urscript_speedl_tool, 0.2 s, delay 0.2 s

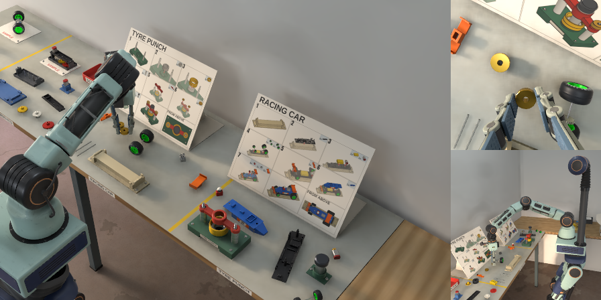R -329 1363 1624, 0 100 1, 100 0 1, 31. Base. Camera 1414, 1 67 74, 100 -2 0

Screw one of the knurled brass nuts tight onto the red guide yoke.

speedl(in_tool([-0.175, 0.087, -0.114, 0.01, 0.01, -0.27]), a=5)
rq_move(218)
set_base([0.000, 0.000, 0.00])
